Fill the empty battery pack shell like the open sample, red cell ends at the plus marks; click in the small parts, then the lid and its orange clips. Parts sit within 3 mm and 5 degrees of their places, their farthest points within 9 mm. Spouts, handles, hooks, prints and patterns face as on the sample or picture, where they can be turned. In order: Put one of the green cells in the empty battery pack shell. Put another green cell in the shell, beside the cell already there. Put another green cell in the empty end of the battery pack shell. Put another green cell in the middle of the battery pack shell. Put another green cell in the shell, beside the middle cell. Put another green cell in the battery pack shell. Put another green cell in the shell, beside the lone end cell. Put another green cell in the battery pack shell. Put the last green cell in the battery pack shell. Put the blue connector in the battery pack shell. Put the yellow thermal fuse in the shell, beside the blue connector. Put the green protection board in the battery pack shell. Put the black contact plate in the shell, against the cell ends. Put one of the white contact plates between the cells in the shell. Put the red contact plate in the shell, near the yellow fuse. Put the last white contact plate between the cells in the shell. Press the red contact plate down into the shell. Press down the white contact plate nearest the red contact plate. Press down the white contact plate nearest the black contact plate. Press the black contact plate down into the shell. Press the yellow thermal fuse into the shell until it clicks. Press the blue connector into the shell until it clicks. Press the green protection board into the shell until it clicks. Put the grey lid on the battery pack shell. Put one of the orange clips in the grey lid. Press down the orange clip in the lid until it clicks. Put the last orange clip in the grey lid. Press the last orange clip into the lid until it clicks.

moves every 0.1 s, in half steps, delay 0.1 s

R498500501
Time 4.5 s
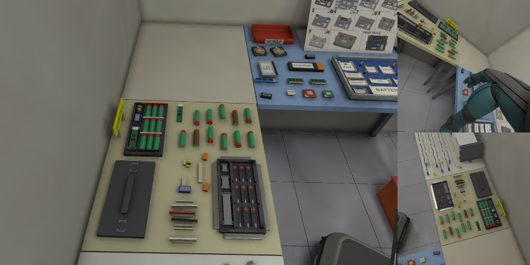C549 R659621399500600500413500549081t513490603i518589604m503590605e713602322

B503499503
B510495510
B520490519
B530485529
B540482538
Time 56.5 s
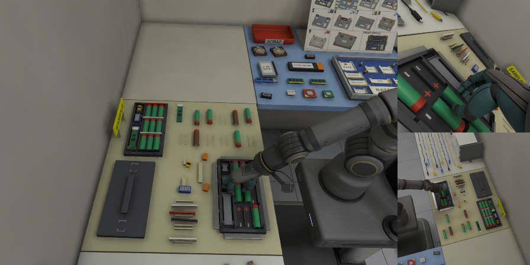C549 R537683352500600500400500498022t512523604i520558605m505558606e631599366

R495460516t500492501
R485452543t500495501
R469458580t500502500m500501499
R456472611500502500500t500504500m500500499
R449488633t500505500
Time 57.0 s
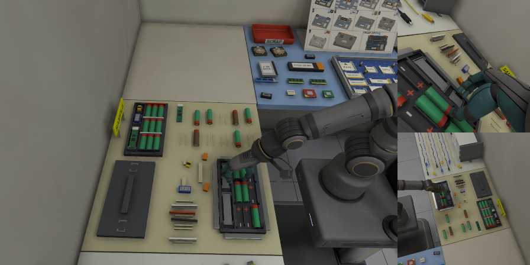C549 R534675360500600500400500498028t512517605i520558605m505558606e633599367

R444498645500504500500
R444500649
R444502649
R446500648502504499500
R445502646
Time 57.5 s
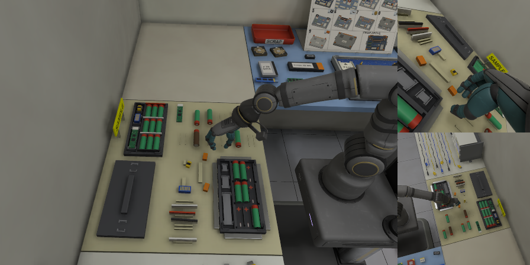C549 R522675392501600499400501500024t512521605i520558605m505558605e618599375

R445500646
R445500646501502502500e426528562
R449504639501502502500e431534567
R453510625501504502500
R465520593
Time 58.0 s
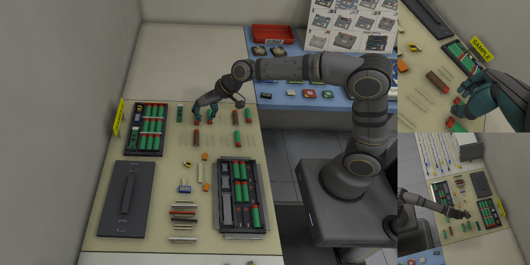C549 R511675421501600500400501502024t512521605i520558605m505558605e603605388

R478528556
R491528524
hold
hold
hold
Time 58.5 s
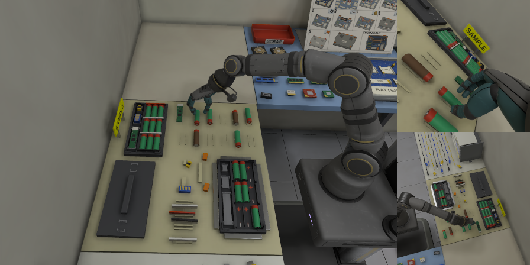C549 R508680428500600500400500503024t512521605i520558605m505558605e599608392

hold
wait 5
R492514496500498500500t500497500i500503500m500503500
R485528494500496500500
R484538495
R489538497
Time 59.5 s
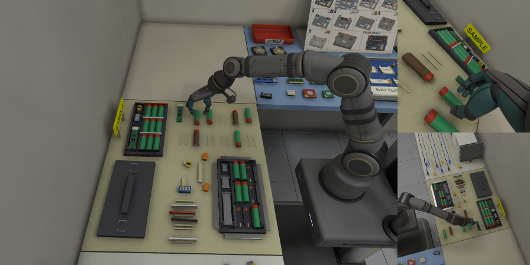C549 R507682427500600500400500502029t512519605i520560605m505560605e597610393

R496526499
hold
R500504500
hold
hold
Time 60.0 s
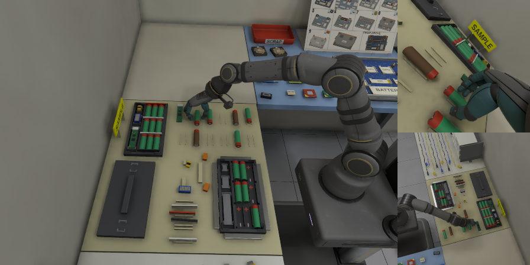C549 R506686427500600500400500502030t512518605i520561605m505561605e596611394

Rt500507500i500494500m500495500
hold
Rt500507500i500494500m500495500
Rt500506500i500494500m500495500
Rt500505500i500494500m500495500
Rt500501500i499499500m500495500
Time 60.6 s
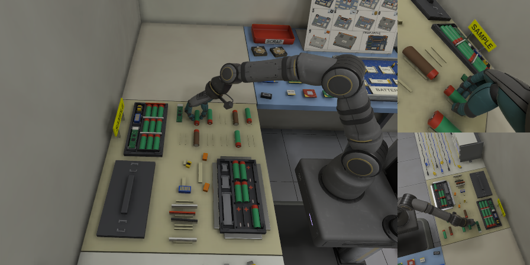C549 R506686427500600500400500502016t512526605i521554606m505554605e596611394

Rt501505498i499497499m500499499
Rt501510497i499496498m500498498
Rt502514496i499494498m500497498
Rm500495498
R500490500
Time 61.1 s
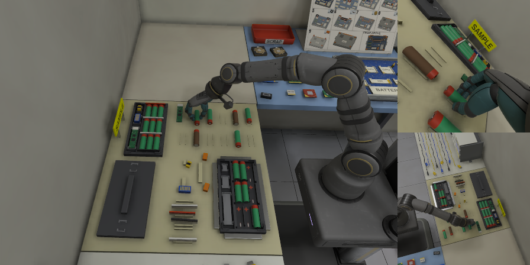C549 R506686427500600500400500502014t512527605i520553606m505554605e596611394

R500472500i499493498
R504450494500510500500
R513432481500530500500
R524436465500554500500
R535458453500574500500
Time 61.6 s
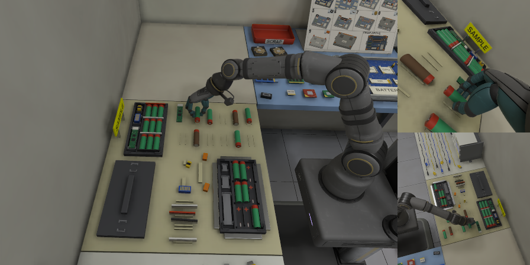C549 R507679426500600500401500510014t512527605i520553606m506554605e600607388

R541480445500588500500
R544492441500594500500
R543496439501598502500
R545498439501602502500
R548498436503610501500
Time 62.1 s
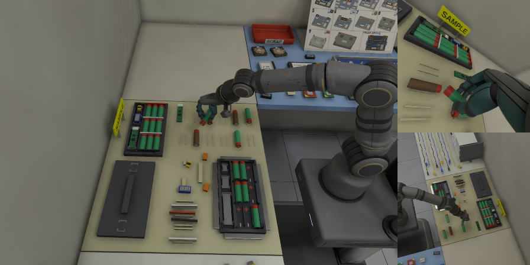C549 R515675415501600499420501561014t512527605i520553606m506554605e606602375

R550496433503614501500
R553496432504618499500
R553498430504618499500
R555498429501618497500
R556500427501618497500
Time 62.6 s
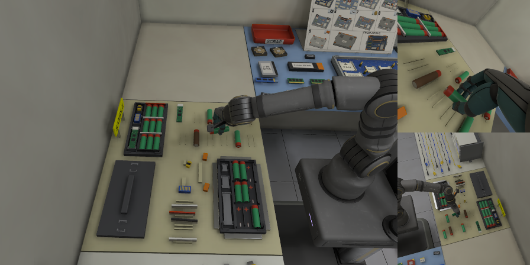C549 R526675400499600499495501600014t512527605i520553606m506554605e604603366

R555500425499618498500
R555500425499618496500
R555500425499618496500
R554500428499618496500
R553500426499618496500
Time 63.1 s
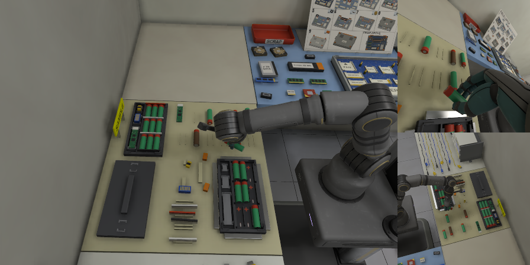C549 R537675387499600500564501577014t512527605i520553606m506554605e598607361

R550502429497612497500
R548504434497604497500
R538514450497580499500
R525526467497552499500
R511528484497526499500
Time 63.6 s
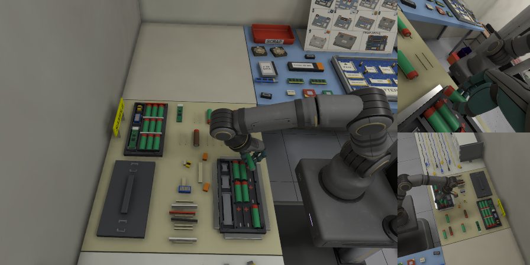C549 R547675373499600501599501512014t512527605i520553606m506554605e596608360

R504520494
hold
hold
hold
R498508501501506497500e493508485
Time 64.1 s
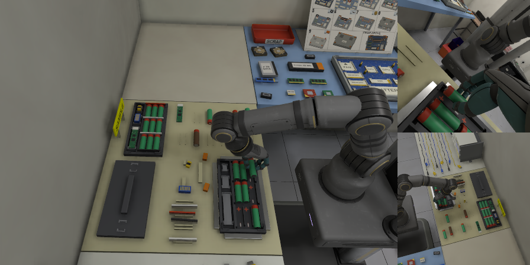C549 R548679371500600500600500500014t512527605i520553606m506554605e596608360

R497516503501512497500e488514477
R496524501502512499500e486514477
R499522503e491510484
R501516502500504500500e496504493
R501508502
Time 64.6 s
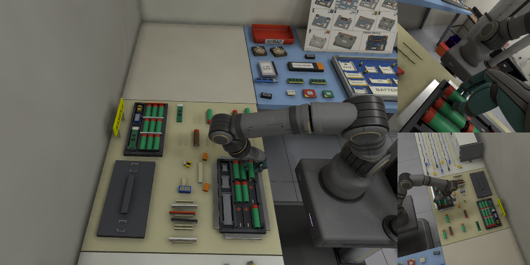C549 R548683371500600501600500495013t512527605i520553606m506554605e594610357

hold
hold
hold
hold
hold
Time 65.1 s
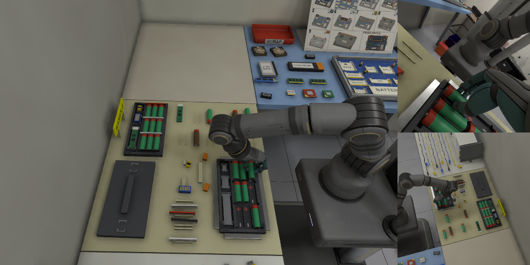C549 R548683371501600500600500494013t512527605i520553606m506554605e594610357

hold
hold
hold
hold
hold
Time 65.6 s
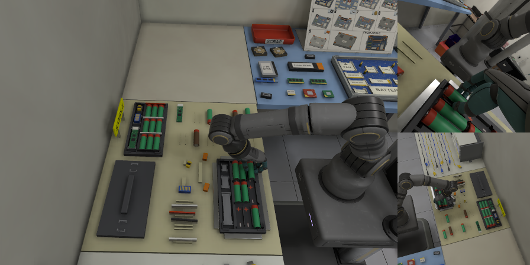C549 R548683371500600500600500494013t512527605i520553606m506554605e594610357

hold
hold
Rt501511496i499494498m499495498
Rt501505498i500497499m500498499
Rt500499500i500501500m501500500
